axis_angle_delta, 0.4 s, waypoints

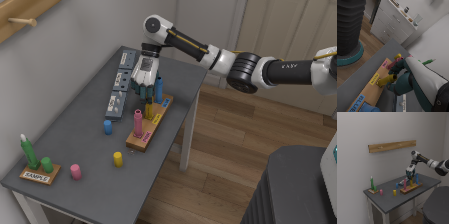R 479 -417 121, 0 0 -100, 16 99 0, 21, tips 15 28 124, 24 63 126, 6 64 125, -10 40 65, -22 40 59. Base. Camera 377 353 833, 3 -71 -71, -99 -10 5

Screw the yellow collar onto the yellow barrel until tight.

position: -0.1 -0.1 0.0; rotation: 0.01 0.01 -1.00 19.1; gripper: 0.5; thumb: 0.1 1.1 -0.3; index: -0.1 -0.7 -0.2; middle: -0.1 -0.5 -0.2; ring: 0.0 0.0 -0.4; little: 0.1 0.1 -0.3
base: 0.0 0.0 0.0
